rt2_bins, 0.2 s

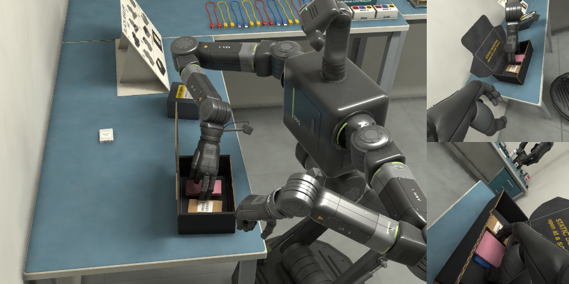R 375 -40 30, 19 -8 -98, 40 92 0, 66, tips 15 6 124, 24 87 125, 6 88 126, -10 39 64, -22 39 59. L 369 273 167, 0 0 -100, -50 87 0, 30, tips 15 -24 124, 24 -69 125, 7 -69 125, -10 -40 66, -22 -39 59. Base. Camera 810 1044 1175, -30 -71 -64, -92 38 1

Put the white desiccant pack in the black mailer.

0 128 128 144 128 128 128 79 128 128 128 128 128 128 128 128 128 128 128 128 128 128 128 128 128 128 128 128 128 175 128 128 128 128 128 128 128 128 128 128 128 128 128 128 128 128 128 128
